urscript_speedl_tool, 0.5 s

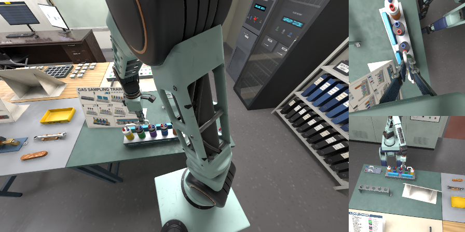R -175 512 375, 0 100 -1, 13 -1 -99, 9. Base. Head -16 52. Camera 753, 0 79 62, 100 0 0

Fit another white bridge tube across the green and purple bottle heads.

speedl(in_tool([-0.002, 0.001, 0.024, 0.02, 0.00, 0.00]), a=5)
rq_move(255)
set_base([0.000, 0.000, 0.000])
set_head([0.00, 0.00])
